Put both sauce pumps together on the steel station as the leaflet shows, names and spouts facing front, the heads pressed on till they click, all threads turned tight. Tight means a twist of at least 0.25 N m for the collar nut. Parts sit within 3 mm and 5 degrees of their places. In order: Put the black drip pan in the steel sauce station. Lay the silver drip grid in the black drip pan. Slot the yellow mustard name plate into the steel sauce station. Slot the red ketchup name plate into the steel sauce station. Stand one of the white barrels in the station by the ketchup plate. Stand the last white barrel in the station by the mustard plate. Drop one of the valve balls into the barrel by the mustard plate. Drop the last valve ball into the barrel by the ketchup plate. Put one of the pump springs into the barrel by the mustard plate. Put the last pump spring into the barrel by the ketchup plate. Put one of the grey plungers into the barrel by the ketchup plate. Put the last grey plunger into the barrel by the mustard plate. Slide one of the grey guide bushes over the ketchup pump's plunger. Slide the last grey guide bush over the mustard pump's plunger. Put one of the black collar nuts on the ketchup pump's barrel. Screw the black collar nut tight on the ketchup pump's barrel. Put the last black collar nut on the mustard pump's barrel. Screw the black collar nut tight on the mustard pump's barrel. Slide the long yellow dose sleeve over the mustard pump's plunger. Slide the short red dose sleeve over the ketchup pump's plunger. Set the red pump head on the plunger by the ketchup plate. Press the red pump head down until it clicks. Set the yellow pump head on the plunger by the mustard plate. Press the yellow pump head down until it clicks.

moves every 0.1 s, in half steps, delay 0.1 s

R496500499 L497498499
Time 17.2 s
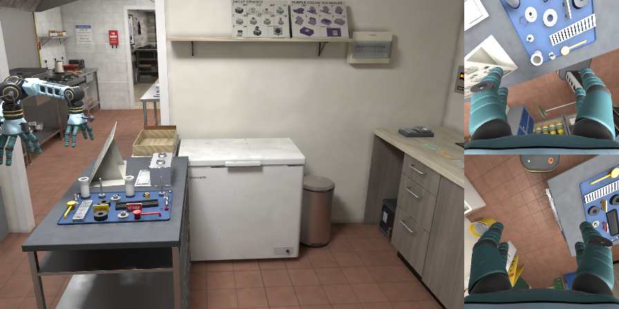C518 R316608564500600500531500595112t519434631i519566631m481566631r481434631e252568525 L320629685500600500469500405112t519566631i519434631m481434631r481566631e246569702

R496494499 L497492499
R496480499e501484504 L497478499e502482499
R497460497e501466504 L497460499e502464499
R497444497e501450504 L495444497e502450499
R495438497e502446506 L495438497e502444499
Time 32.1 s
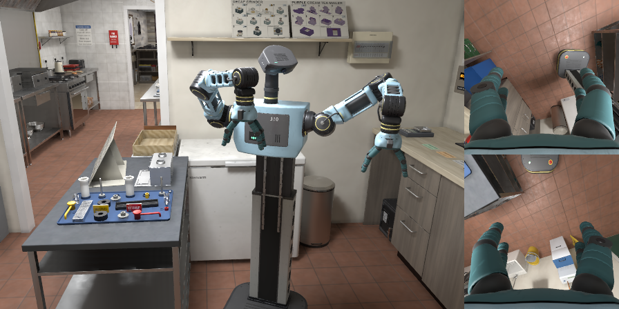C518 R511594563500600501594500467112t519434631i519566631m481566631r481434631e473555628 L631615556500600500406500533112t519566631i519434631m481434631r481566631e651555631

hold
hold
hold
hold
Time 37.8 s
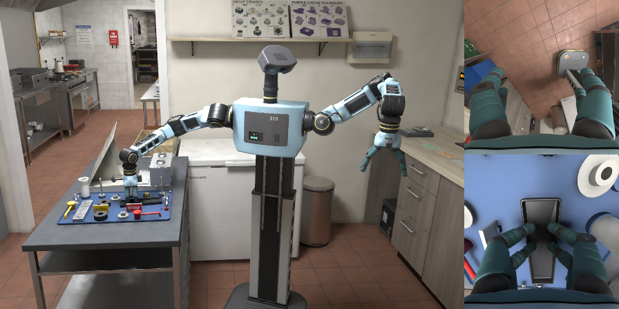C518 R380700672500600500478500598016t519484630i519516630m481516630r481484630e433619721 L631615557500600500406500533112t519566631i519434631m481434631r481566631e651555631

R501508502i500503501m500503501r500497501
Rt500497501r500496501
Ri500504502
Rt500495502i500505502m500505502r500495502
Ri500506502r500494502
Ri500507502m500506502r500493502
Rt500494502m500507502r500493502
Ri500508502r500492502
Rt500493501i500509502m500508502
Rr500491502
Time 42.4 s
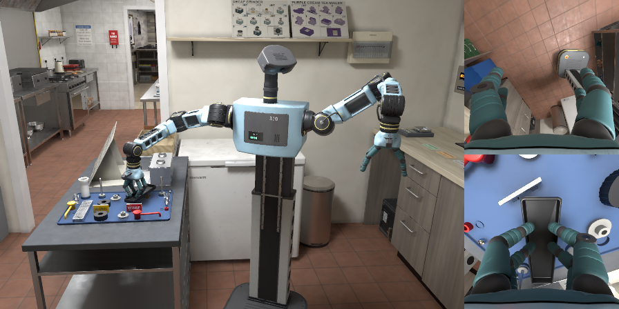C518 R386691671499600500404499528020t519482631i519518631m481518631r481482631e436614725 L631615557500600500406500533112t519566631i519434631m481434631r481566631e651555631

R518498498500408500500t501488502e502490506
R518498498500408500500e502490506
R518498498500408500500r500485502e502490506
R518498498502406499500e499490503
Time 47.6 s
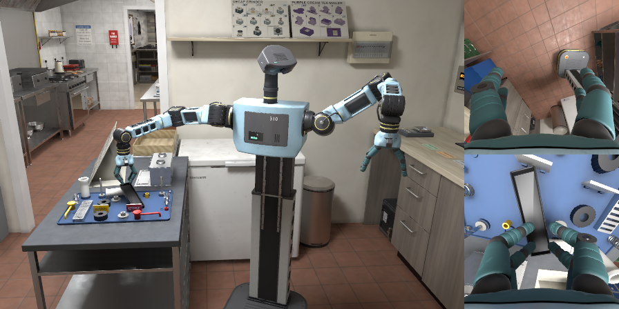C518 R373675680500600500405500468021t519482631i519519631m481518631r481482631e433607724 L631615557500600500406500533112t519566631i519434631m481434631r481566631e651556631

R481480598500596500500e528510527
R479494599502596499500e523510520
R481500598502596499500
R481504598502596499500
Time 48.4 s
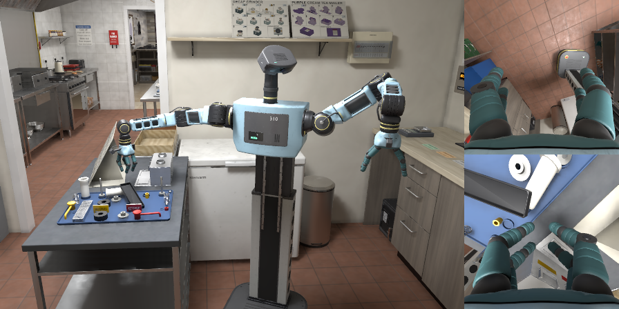C518 R366675712500600499427501569021t519482631i519519631m481518631r481482631e440610731 L631615557500600500406500533112t519566631i519434631m481434631r481566631e651556631

R492586540503540501500
R497562518
hold
hold
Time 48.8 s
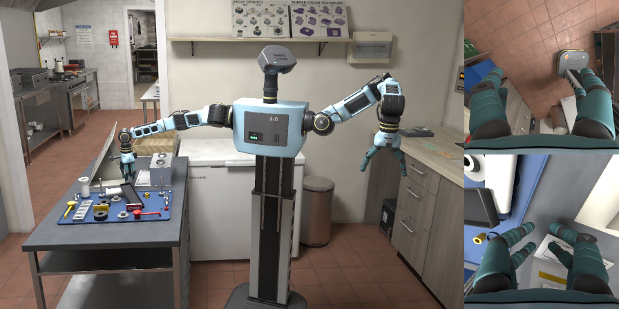C518 R365688719500600500445500584021t519482631i519519631m481518631r481482631e438614728 L631615557500600500406500533112t519566631i519434631m481434631r481566631e651556631

hold
hold
hold
hold
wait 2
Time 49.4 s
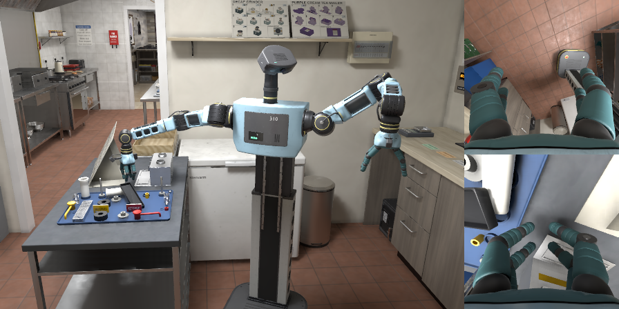C518 R365688719500600500445500584021t519482631i519519631m481518631r481482631e438614728 L631615557500600500406500533112t519566631i519434631m481434631r481566631e651556631

R500500500
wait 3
R500498500500478500500e504508499
R500498500500454500500
R500498500500430500500
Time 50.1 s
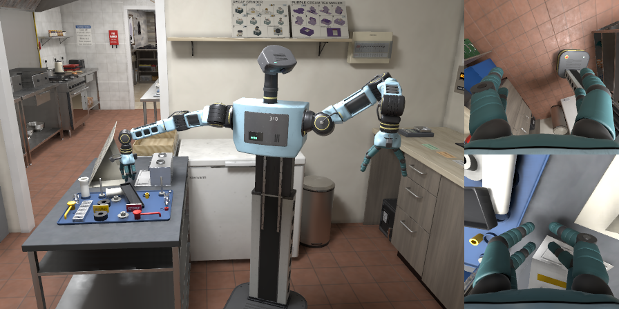C518 R365688719500600500441500581021t519482631i519519631m481518631r481482631e438614728 L631615557500600500406500533112t519566631i519434631m481434631r481566631e651556631

R501500502500416500500
R501500502500410500500
R499500503500406500500
R499498503500404500500
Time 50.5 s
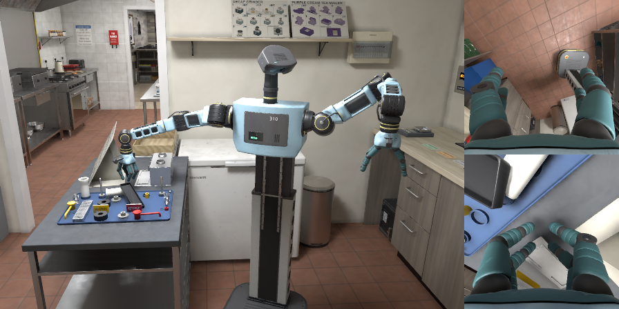C518 R364689719500600500411500546021t519482631i519519631m481518631r481482631e438615728 L631615557500600500406500533112t519566631i519434631m481434631r481566631e651556631

R499498503500404500500
R499498503500404500500
R499500503500404500500
R498500501500404500500
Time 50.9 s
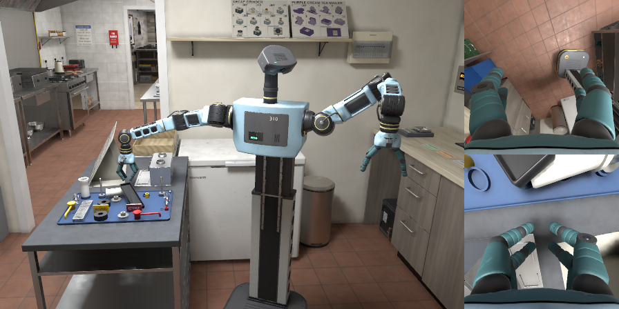C518 R364688719500600500400500493021t519482631i519519631m481518631r481482631e438614728 L631615557500600500406500533112t519566631i519434631m481434631r481566631e651556631

R500500500500404500500
R501498502500406500500
R501498502502406499500
R499498503502404499500
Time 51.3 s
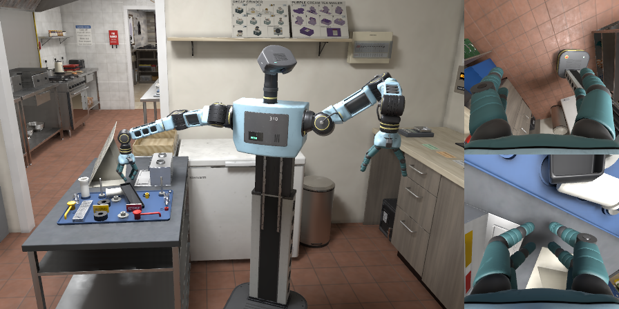C518 R364689719500600500418500443021t519482631i519519631m481518631r481482631e437613727 L631615557500600500406500533112t519566631i519434631m481434631r481566631e651556631

R499498503500404500500
R499500503500404500500
R499500503500404500500
R499500503500404500500
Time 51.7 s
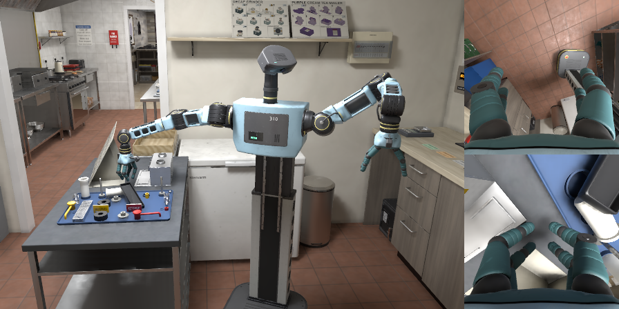C518 R363689720500600500459500409021t519482631i519519631m481518631r481482631e436612727 L631615557500600500406500533112t519566631i519434631m481434631r481566631e651556631

R498498501500406500500
R500498500500418500500e502504499
R500498500501432502500
R500498500501456502500
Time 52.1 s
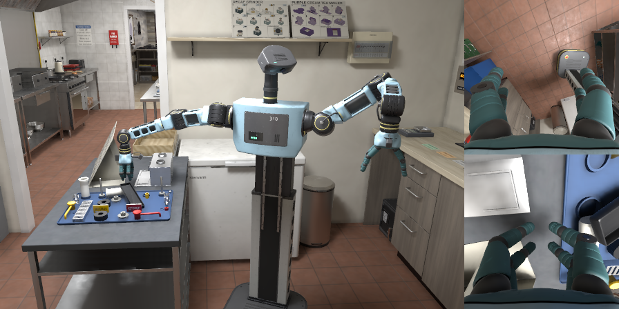C518 R363689720501600500508500400021t519482631i519519631m481518631r481482631e436612726 L631615557500600500406500533112t519566631i519434631m481434631r481566631e651556631

hold
hold
R503500501500498500500
hold
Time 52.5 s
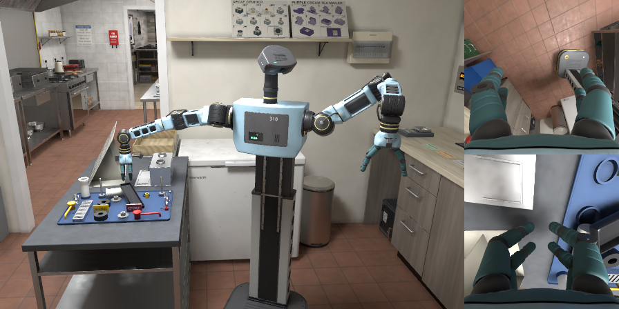C518 R363688720500600500523500403021t519482631i519519631m481518631r481482631e436612727 L631615557500600500406500533112t519566631i519434631m481434631r481566631e651556631

hold
hold
R507480477499516503500
R516460451500532506500
R526444423499552511500
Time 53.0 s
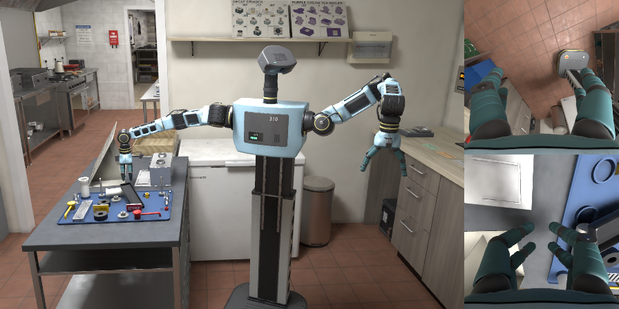C518 R363687718499600500519500402021t519482631i519519631m481518631r481482631e436612727 L631615557500600500406500533112t519566631i519434631m481434631r481566631e651556631

R534444403500564515500
R539462387501574516500e518496517
R542486375504580518500
R542506369504584518500
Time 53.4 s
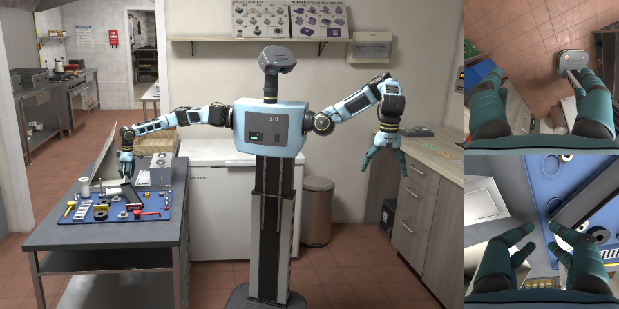C518 R368680703491600503483502401021t519482631i519519631m481518631r481482631e441609732 L631615557500600500406500533112t519566631i519434631m481434631r481566631e651556631

R541516367505584517500
R540520368507584515500
R539520372509584514500e438494432
R535518388510576512500e435488420
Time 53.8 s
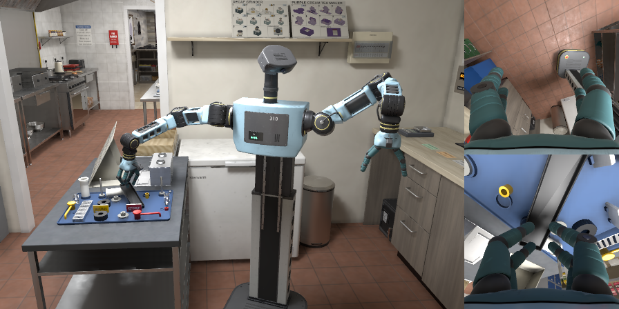C518 R374682681485598513440502420021t519482631i519519631m481518631r481482631e436609728 L631615557500600500406500533112t519566631i519434631m481434631r481566631e651555631

R529512407509562510500e442472424
R519508441506540506500
hold
R506502492498508501500
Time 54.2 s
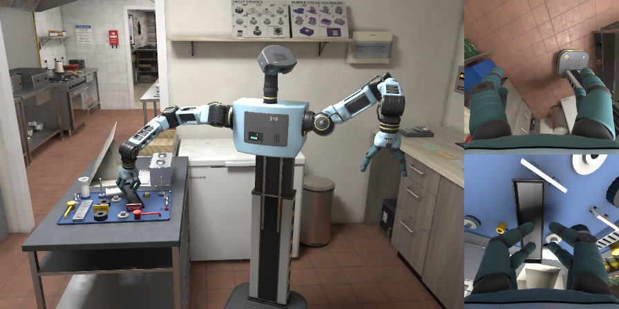C518 R378684667486596524417502444021t519482631i519519631m481518631r481482631e426606715 L631615557500600500406500533112t519566631i519434631m481434631r481566631e651556631

hold
hold
hold
hold
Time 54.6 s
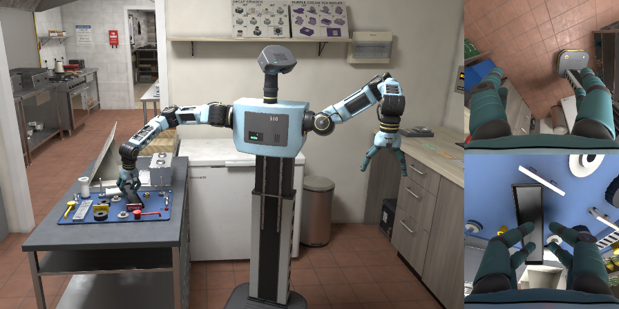C518 R379685667487596523416501445021t519482631i519519631m481518631r481482631e426605714 L631615557500600500406500533112t519566631i519434631m481434631r481566631e651556631

R497518505
R493538511e488486481
R492552513502502499500e482478470
R492552515e481480468
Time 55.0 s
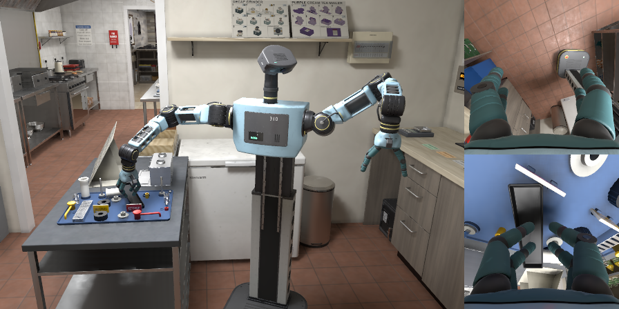C518 R378688667487596523416502445021t519482631i519519631m481518631r481482631e425604713 L631615557500600500406500533112t519566631i519434631m481434631r481566631e651556631

R495542512500500500500e489488478
R497530509e494494487
R500518506e495496491
hold
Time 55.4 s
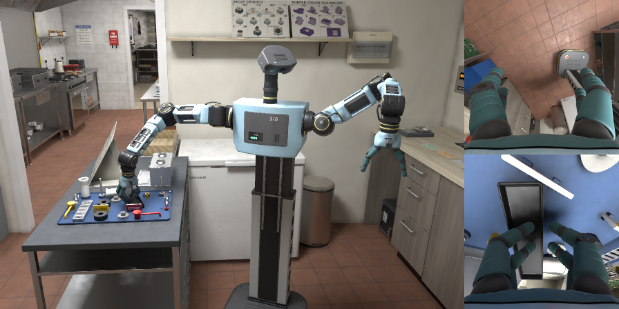C518 R377695669487596524416502446021t519482631i519519631m481518631r481482631e423602709 L631615557500600500406500533112t519566631i519434631m481434631r481566631e651556631

R501502502
hold
hold
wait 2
Rt500505500i500494500m500495500r500505500
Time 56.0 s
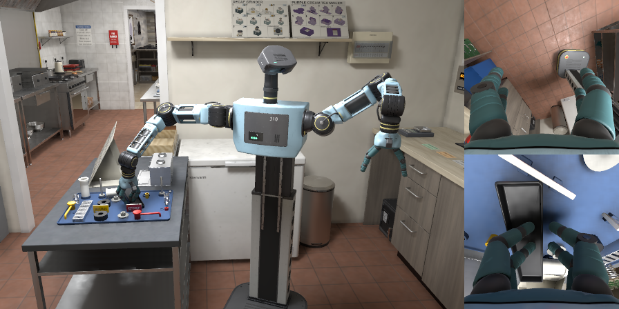C518 R377696669487596524416502445021t519482631i519519631m481518631r481482631e422601708 L631615557500600500406500533112t519566631i519434631m481434631r481566631e651556631

hold
Rt500505500i500494500m500495500
Rt500505500i500494500m500495500r500505500
Rt500505500i500494500m500495500r500505500
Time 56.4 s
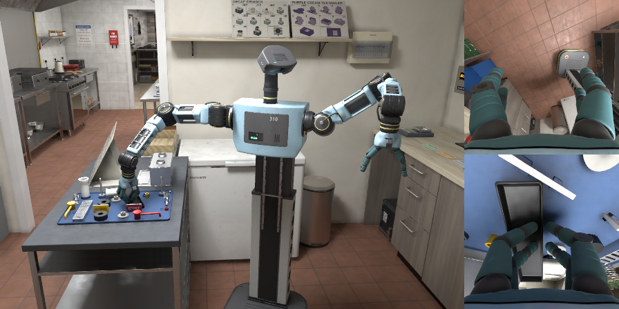C518 R377696669487596524416502445010t519487631i519513631m481514631r481487631e422601708 L631615557500600500406500533112t519566631i519434631m481434631r481566631e651556631

Rt500505500i500494500m500495500
Rt500505500i500494500m500495500r500505500
Rt500505500i500497500m500495500r500505500
Rt500500499i500499499m500497500r500505500
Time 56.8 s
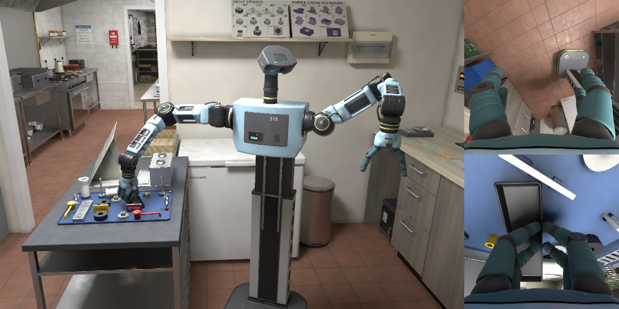C518 R377696669487596524416502445000t519492632i519508632m481509631r481491631e422601708 L631615557500600500406500533112t519566631i519434631m481434631r481566631e651556631

Rt500511494i500481490m500483491r500515492
Rt500522486i500466476m500468478r500530479
Rt500529480i500458464m500460465r500539466
Ri500459465m500461467
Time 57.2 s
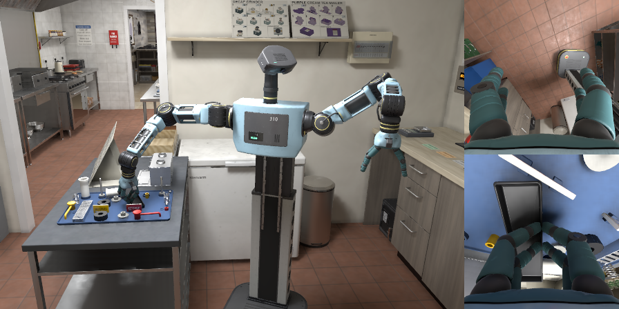C518 R377696669487596524416502445000t519494630i519506631m481506631r481494631e422601708 L631615557500600500406500533112t519566631i519434631m481434631r481566631e651556631

Rr500538468
Rt500527482
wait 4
R503498503
hold
hold
hold
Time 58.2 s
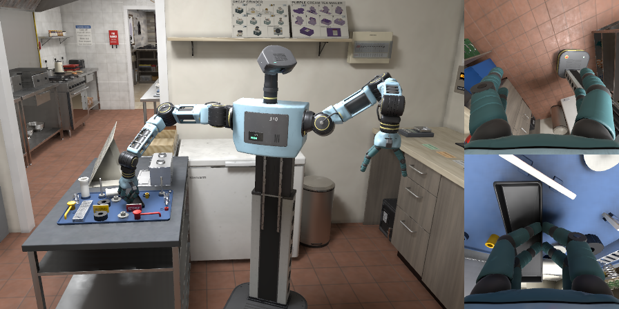C518 R377696669487596524416502445000t519494630i519506631m481506631r481494630e422601708 L631615557500600500406500533112t519566631i519434631m481434631r481566631e651556631

R499484504
R499470509
R495460512
R496454514
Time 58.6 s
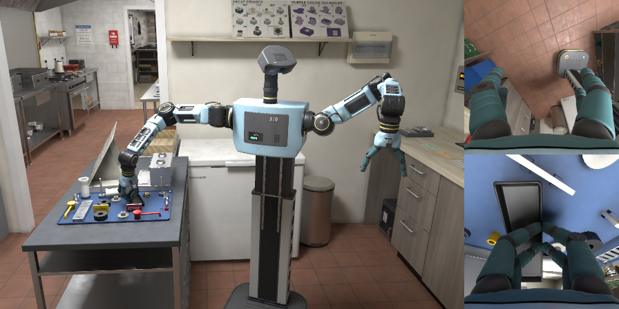C518 R377693670487596523416502445000t519494630i519506631m481506631r481494630e423601710 L631615557500600500406500533112t519566631i519434631m481434631r481566631e651556631

R497440518500502500500
R500426525497506499500
R503422556495512497500
R507428586492518496500
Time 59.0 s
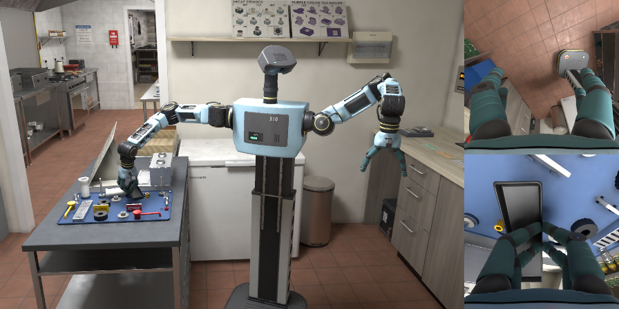C518 R376684673487597523415501447000t519494630i519506631m481506631r481494630e426601715 L631615557500600500406500533112t519566631i519434631m481434631r481566631e651556631

R509442613490524495500
R509452627489528493500
R509460634487528494500
R509462634488528495500
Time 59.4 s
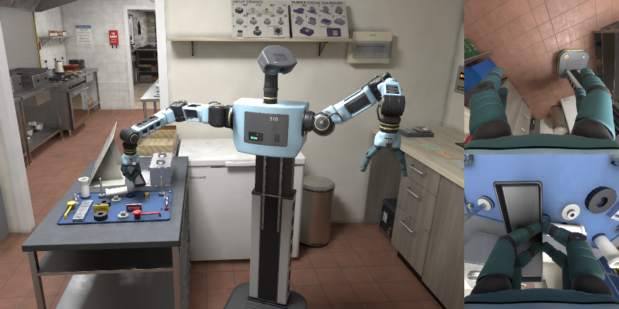C518 R377674690493598518409501458000t519494630i519506631m481506631r481494630e435601728 L631615557500600500406500533112t519566631i519434631m481434631r481566631e651556631

R507466628488528495500
R508472617491526497500e555500541
R506480584493518498500e538506526
Rt500526483i500460466m500461467r500538467e521504514
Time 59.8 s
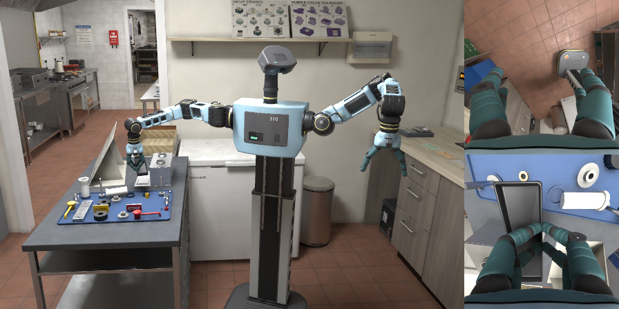C518 R379669710497599511404501472000t519494630i519506631m481506631r481494630e446601737 L631615557500600500406500533112t519566631i519434631m481434631r481566631e651556631

hold
hold
hold
hold
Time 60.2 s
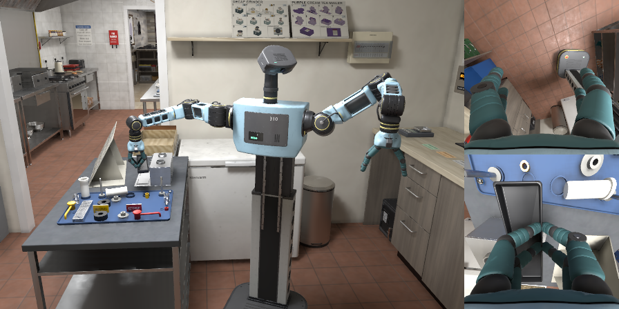C518 R379668714498599510403501474000t519494630i519506631m481506631r481494630e449601739 L631615557500600500406500533112t519566631i519434631m481434631r481566631e651556631

hold
B499499500
B492495504
B480487510
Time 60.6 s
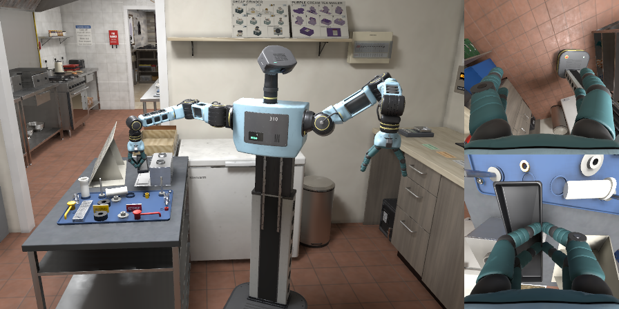C518 R379668714498599511403501474000t519494630i519506631m481506631r481494630e449601739 L631615557500600500406500533112t519566631i519434631m481434631r481566631e651556631

B468478516
B463474518
B466477517
B476484512
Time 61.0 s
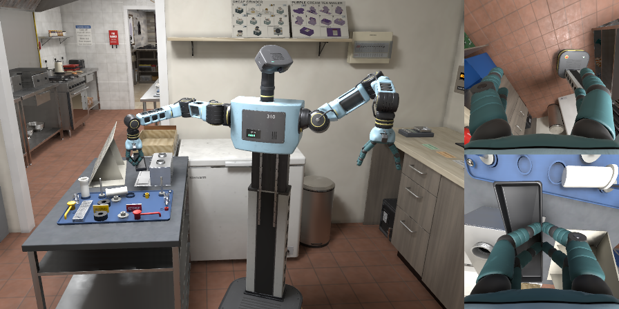C518 R373668722497599510405500470000t519494630i519506631m481506631r481494630e443601749 L632615577500600500404500529112t519566631i519434631m481434631r481566631e649556649

R502498487502500499500
hold
hold
hold
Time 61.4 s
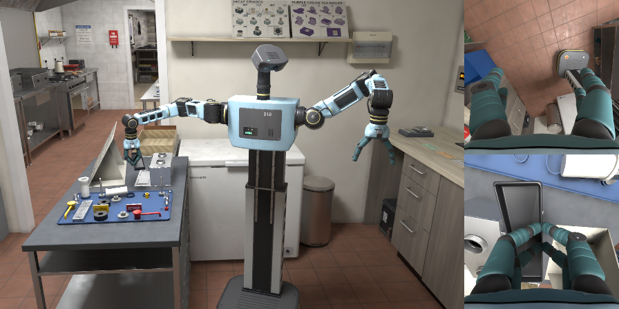C518 R371668723497599511405501469000t519494630i519506631m481506631r481494630e439601753 L632615582500600500404500527112t519566631i519434631m481434631r481566631e648556657

hold
hold
hold
hold
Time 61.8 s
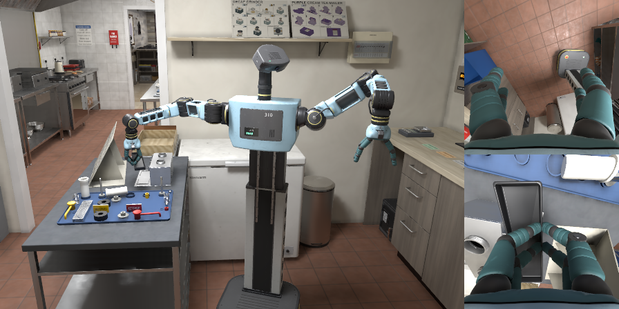C518 R371668724498599510405501469000t519494630i519506631m481506631r481494630e439601753 L632615583500600500404500527112t519566631i519434631m481434631r481566631e648556657

hold
hold
hold
Rt500526484m500461466r500538466
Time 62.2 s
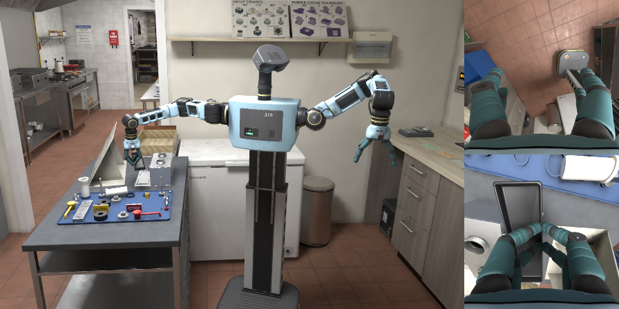C518 R372668723497599511405501469000t519494630i519506631m481506631r481494630e439601753 L633615582500600500404500527112t519566631i519434631m481434631r481566631e648556657

hold
R500498513500502500500
R499498542496510499500
R498496578491518499500
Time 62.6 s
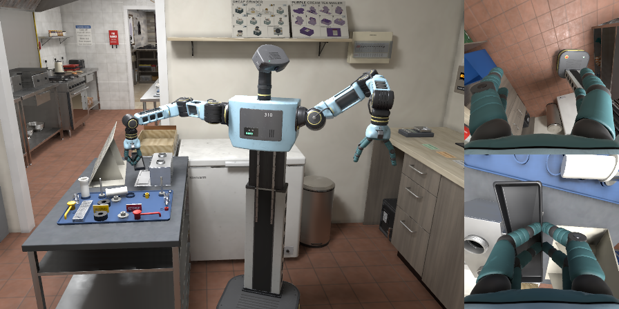C518 R371668724498599511405501469000t519494630i519506631m481506631r481494630e439601753 L632615583500600500404500527112t519566631i519434631m481434631r481566631e648556657

R495496615487526498500
R494506632487528498500
R496536625489528499500
R498572599492522501500
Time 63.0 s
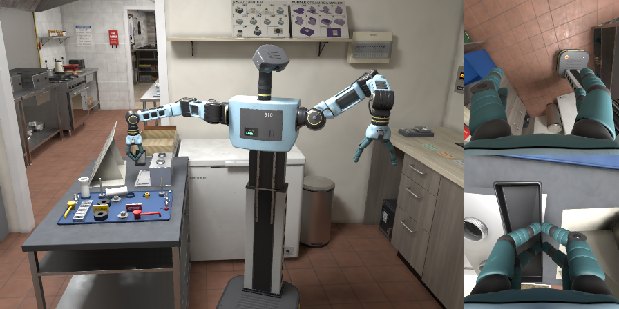C518 R370669742500600503402500482000t519494630i519506631m481506631r481494630e444602756 L633615583500600500404500527112t519566631i519434631m481434631r481566631e648556657

R499606561496514501500e497554490
R500624527
R500622506
R502602499
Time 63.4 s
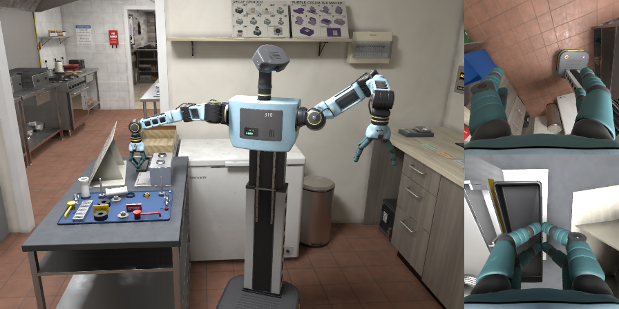C518 R370685752500600500400500491000t519494630i519506631m481506631r481494630e444609755 L632615583500600500404500527112t519566631i519434631m481434631r481566631e648556657

R501564497
hold
R502508499
hold
